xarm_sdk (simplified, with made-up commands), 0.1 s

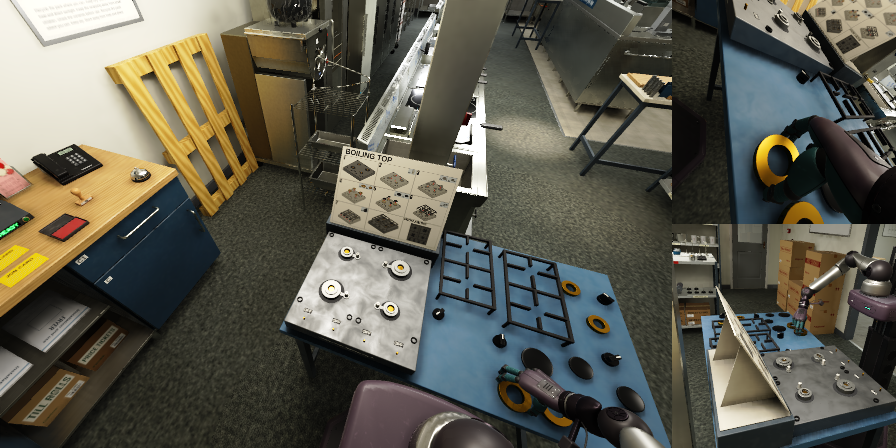R 313 -253 16, 0 0 -100, 64 77 0, 78, tips 15 -1 125, 23 92 126, 6 92 125, -10 40 65, -21 39 59. Base. Camera 14 179 886, 62 23 -75, 35 -94 0
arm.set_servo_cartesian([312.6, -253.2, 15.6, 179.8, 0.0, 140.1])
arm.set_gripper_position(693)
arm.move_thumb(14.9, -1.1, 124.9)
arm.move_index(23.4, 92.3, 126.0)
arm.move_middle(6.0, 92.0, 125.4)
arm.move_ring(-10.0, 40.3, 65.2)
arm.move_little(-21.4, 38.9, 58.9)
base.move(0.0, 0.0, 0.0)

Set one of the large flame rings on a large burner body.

arm.set_servo_cartesian([312.6, -253.1, 15.7, 179.8, 0.0, 140.1])
arm.set_gripper_position(544)
arm.move_thumb(15.9, 27.9, 123.9)
arm.move_index(22.4, 79.3, 126.0)
arm.move_middle(6.0, 79.0, 123.4)
arm.move_ring(-10.0, 40.0, 62.7)
arm.move_little(-20.4, 39.9, 55.9)
